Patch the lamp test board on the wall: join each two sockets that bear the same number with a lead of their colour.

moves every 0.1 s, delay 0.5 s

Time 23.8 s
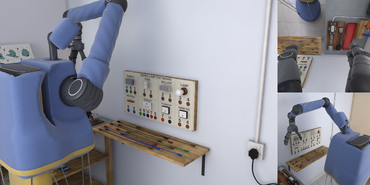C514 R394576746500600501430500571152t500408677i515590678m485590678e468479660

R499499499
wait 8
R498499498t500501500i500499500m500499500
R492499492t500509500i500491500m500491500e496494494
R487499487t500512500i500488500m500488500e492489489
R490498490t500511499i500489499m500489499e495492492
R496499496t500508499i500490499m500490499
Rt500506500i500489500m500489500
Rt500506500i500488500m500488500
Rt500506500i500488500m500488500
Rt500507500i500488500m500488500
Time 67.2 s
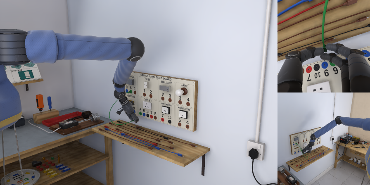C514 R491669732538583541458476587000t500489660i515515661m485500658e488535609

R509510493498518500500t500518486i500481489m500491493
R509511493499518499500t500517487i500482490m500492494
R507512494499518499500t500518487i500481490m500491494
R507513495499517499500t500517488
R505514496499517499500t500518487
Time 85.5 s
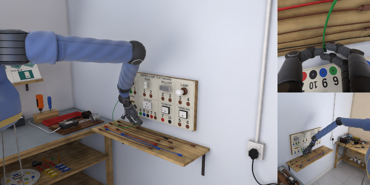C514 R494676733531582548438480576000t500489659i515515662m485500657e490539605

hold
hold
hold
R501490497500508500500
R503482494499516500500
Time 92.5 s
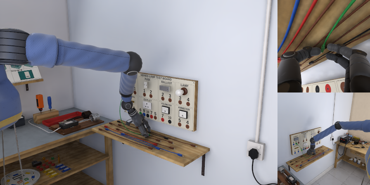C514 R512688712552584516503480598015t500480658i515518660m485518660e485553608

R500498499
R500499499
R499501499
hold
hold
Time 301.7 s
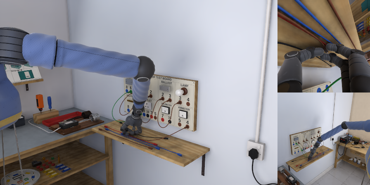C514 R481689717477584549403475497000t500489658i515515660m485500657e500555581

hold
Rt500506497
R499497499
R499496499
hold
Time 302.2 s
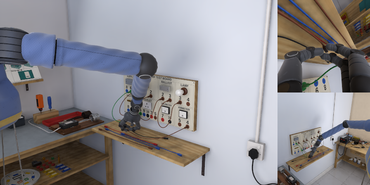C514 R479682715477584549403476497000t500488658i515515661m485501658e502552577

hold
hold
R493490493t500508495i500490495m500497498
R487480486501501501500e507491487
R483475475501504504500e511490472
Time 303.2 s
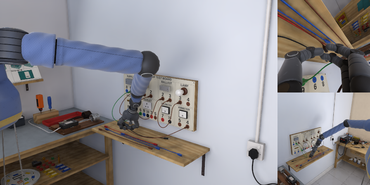C514 R476676711477583550403474498000t500488659i515515661m485501658e504549573

R529472465503509511500t500516489i500483490m500492494e504491447
R534472468502510510500t500517488i500481489m500491494e502488453
R537472471502510510500m500491494
R538472474503510510500t500516489i500481490
R539473475503510510500i500481489
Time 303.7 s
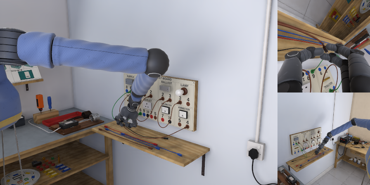C514 R475662687473577558411458514000t500489659i515515662m485500658e512544544

R541473476503509510500m500492495
R542474477503509510500t500515490i500483490m500493495
R542474478503510510500t500513491i500484491m500494496
R542476478502510510500t500510494i500487493m500497498
R543476479502510510500t500508495i500488494m500498499
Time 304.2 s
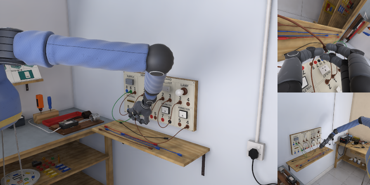C514 R496647671471568567425440528000t500489659i515515662m485499657e513537517

R545478480503510510500
R545479481503510509500
R546482481503510509500
R547485481503511510500
R549490482502511510500t500509494i500488494m500496498
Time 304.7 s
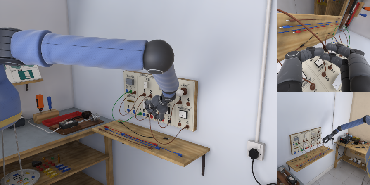C514 R520634659472559575444426537000t500489659i515515662m485499658e510532499

R549497484502510509500
R547508487503510509500t500511493i500486493m500495497
R544519492503511509500t500513492i500485492m500494496
R536528501503511509500t500515490i500483491m500492495e507519532
R525531511503510509500t500516489i500482490m500491494
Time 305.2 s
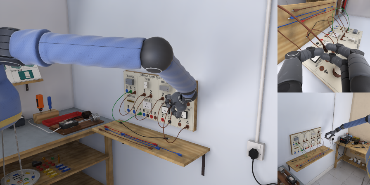C514 R547624649477551583467415542000t500489659i515515662m485500658e509529491

R514519519502507505500t500518487i500480488m500490493
R504508521
R499499514
Rt500515490i500482490m500493495
Rt500511493i500485492m500496497
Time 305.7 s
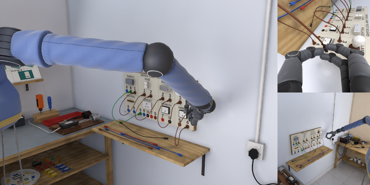C514 R572634646483543589492410542000t500489659i515515662m485499658e510534499

Rt500508495i500488494m500498499
hold
hold
R498499501
R498498501
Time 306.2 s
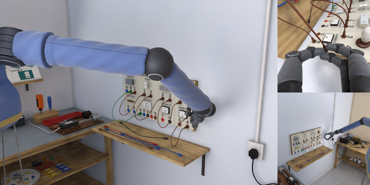C514 R574638653486542590496409542000t500489659i515515662m485498658e511539508

hold
hold
hold
R498498500
R498497501
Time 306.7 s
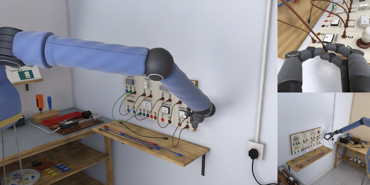C514 R574638653486542590496409542000t500489659i515515662m485499658e511540508

R492489510500501501500
R484479521500502502500
R480474527500503503500t500509494m500497498
R481473527500503503500
R489482520
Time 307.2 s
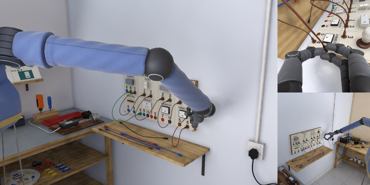C514 R574638654486542590496409542000t500489659i515515662m485499658e511540509

R499491511500500501500
R505497506500500501500
R505499504
R502498504
R501497503
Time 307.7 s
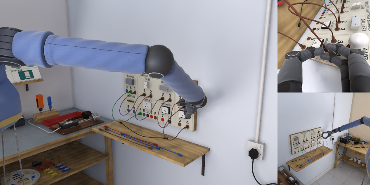C514 R566628666488541590502409542000t500489659i515515662m485499658e512537508

R501497503
R501498502
R501498501
Rt500511492i500486492m500495496
Rt500513491i500485491m500494495
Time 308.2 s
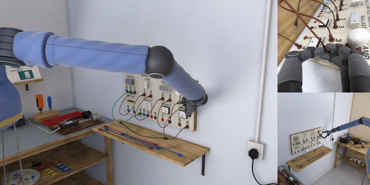C514 R569627669488541590503409542000t500489659i515515662m485499658e512538512

Rt500515490i500483491m500493495
Rt500516488i500482489m500491494
Rt500519486i500479488m500489493
R502498502t500520485i500478487m500489492
R504498504m500489492
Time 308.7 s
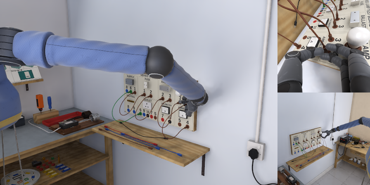C514 R569627670487541590503409542000t500489659i515515662m485499658e512539513

R504498504
R503498503
R503498503
hold
hold
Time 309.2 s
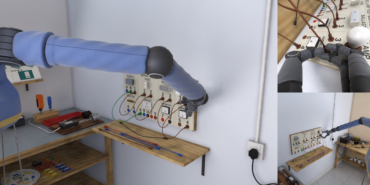C514 R570627671487541590503409542000t500489659i515515662m485498658e512539514

hold
hold
hold
hold
R499498500t500517488i500480489m500492494
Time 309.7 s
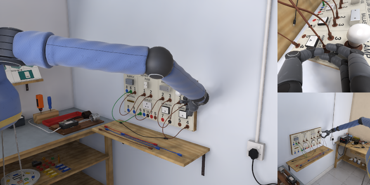C514 R571627671488541590503409542000t500489659i515515662m485497658e512539515

R498498499500501500500t500508496i500491496m500496498
R495500499502506501500t500499500i500501500m500501500
R493501498504511502500t500498500i500502500m500502500e499500493
R493500498504514502500t500497500i500504500m500503500
R494500500505515501500t500496500i500504500m500504500
R494501501505514501500t500493500i500506499m500515501
R496501501505513501500i500502499m500515502
R498500501504508501500i500499499m500513502
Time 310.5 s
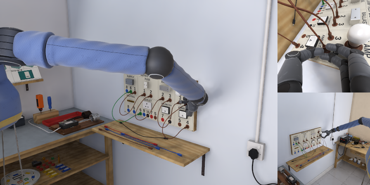C514 R570627671491540591505409540000t500489659i515515662m485498658e512539513

Ri500497499
R499497500500501500500m500504501
R498497499m500503500
Rm500501500
hold
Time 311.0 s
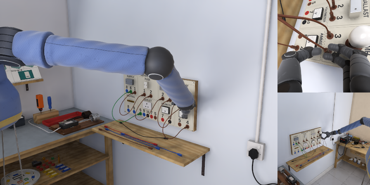C514 R569629672514532594517406530012t500481659i515521661m485511659e511539508

hold
hold
R499497499
hold
hold
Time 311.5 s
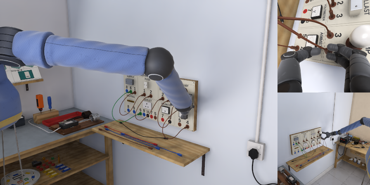C514 R569629672517531594519406528016t500480659i515518661m485518660e511539508

hold
Rt500506499i500494499m500495500
hold
R498498500501500499500t500505500i500495500m500495500
Rt500503500i500501500m500495500
R498499499t500503500m500495500
Rt500503500m500495500
Rt500504500m500496500
Rt500499500i500499500m500500499
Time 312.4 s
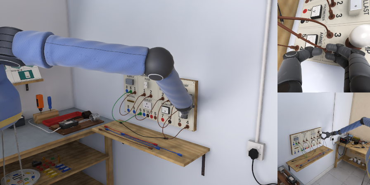C514 R569628672517531594518406528007t500485658i515515660m485514660e511539508

Rt500504496i500494497m500496497
Rt500509493i500490495m500492495
R500497502t500508495m500494497
R502496504i500492497
R503495505500500500500t500507496i500492497m500496498
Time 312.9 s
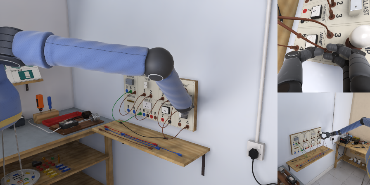C514 R569629671517530594518405527000t500490659i515516660m485508660e511539508

R504494506t500510495i500491497m500495498
R505494508t500512494i500490496m500494497
R506495509t500514492i500488495m500493496
R505496508t500516490i500486493m500492495
R504496505t500517489i500485493m500491494
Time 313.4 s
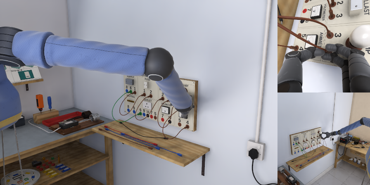C514 R569629672517531594518406528000t500491656i515513659m485504657e511540509

hold
hold
hold
R501497501t500509495i500492497m500496497
R498497499t500500501i500499500m500499500
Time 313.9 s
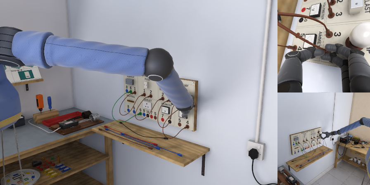C514 R570628673516531594518406528000t500491656i515513658m485501656e512540510

R498497497t500498500i500501500m500501500
R499496496t500497500i500502500m500502500
R500494491t500496499i500503499m500504499
R500491485t500493501i500507500m500512501
R501488479t500493502i500509501m500514503
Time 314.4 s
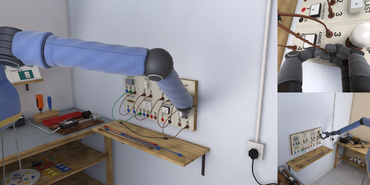C514 R570628673517530594518406527000t500491656i515513658m485501656e512540510

R500486476500499499500t500495502i500505502m500512503
R492486473498495496500t500497501i500499501m500507502
R480486472496491493500
R467487473496489491500i500497500m500502501
R456488476496488491500
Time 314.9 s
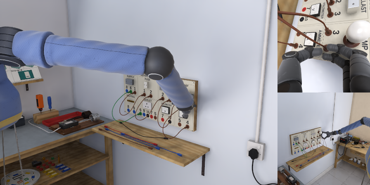C514 R571627670517531594518406528004t500485656i515517658m485506656e511538506

R449490482495488491500
R447492487495489491500
R446496493495489491500
R446498497495488491500
R446501501495488491500e499500495
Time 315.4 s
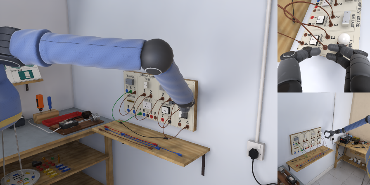C514 R561620654509534594503406534017t500480658i515520660m485518660e509531491

R446503505496488491500e501503500
R447505510496488491500e502504507
R448507513495489491500e505505513
R449511517495489491500e506508518
R452512521495489491500
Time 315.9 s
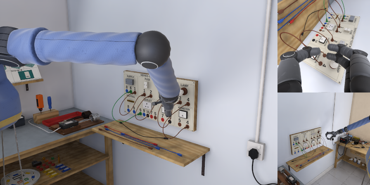C514 R532619648497542591479411541017t500480658i515519660m485519660e505524480

R456515524495489491500
R458518526495489491500
R462520529495489491500
R464521532495489491500e509518545
R468523534495489490500e508516550
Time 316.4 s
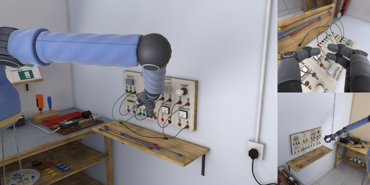C514 R504624655487551585455421541017t500480658i515519660m485519660e506526484

R472523537495489490500e506517552
R474525538495490491500
R478527538495490491500
R482528539495490490500
R485529540495490490500
